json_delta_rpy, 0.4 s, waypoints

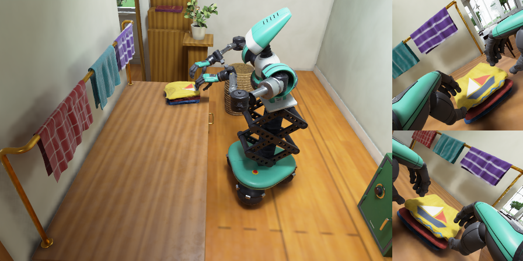R 504 -164 901, 42 26 -87, 83 28 48, 34, tips 15 22 125, 21 71 125, 4 72 125, -13 72 122, -28 74 109. L 487 -22 901, 45 -16 -88, -88 9 -47, 34, tips 15 -23 124, 21 -71 125, 4 -71 125, -13 -71 121, -28 -73 109. Base. Camera 732 1573 1737, -11 -80 -59, -99 12 2

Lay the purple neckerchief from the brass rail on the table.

{"right": {"position": {"x": 47.8, "y": 6.6, "z": 113.5}, "rotation": {"roll": 0.4, "pitch": -1.0, "yaw": 0.1}, "thumb": {"thumb_x": 0.3, "thumb_y": 0.1, "thumb_z": 0.1}, "index": {"index_x": 0.0, "index_y": 0.8, "index_z": 0.2}, "ring": {"ring_x": 0.1, "ring_y": -0.7, "ring_z": 0.0}, "little": {"little_x": 0.3, "little_y": -0.4, "little_z": -0.1}}, "left": {"position": {"x": 50.8, "y": 4.6, "z": 113.2}, "rotation": {"roll": -0.2, "pitch": -1.3, "yaw": 0.0}, "thumb": {"thumb_x": -0.1, "thumb_y": 0.5, "thumb_z": -0.5}, "index": {"index_x": 0.0, "index_y": 0.2, "index_z": 0.0}, "middle": {"middle_x": -0.3, "middle_y": -0.2, "middle_z": 0.2}, "ring": {"ring_x": 0.0, "ring_y": -0.1, "ring_z": 0.0}, "little": {"little_x": 0.1, "little_y": -0.1, "little_z": 0.0}}, "base": {"forward": 1.8, "left": 1.0, "turn_left": -0.1}}
